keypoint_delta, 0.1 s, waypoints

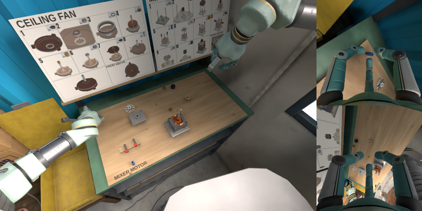R 225 375 463, -10 94 32, 20 34 -92, 31, tips 0 -24 147, 21 12 147, -20 12 146. L -340 620 377, -34 67 66, -32 -74 59, 28, tips 0 22 147, 19 -11 146, -19 -11 146. Base. Camera 683, -1 82 58, 100 1 0

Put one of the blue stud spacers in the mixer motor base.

R506567489493483523492494528t500500500i500500500m500500500 L499500503501504497499497502t500500500i500500500m500500500 B501500500
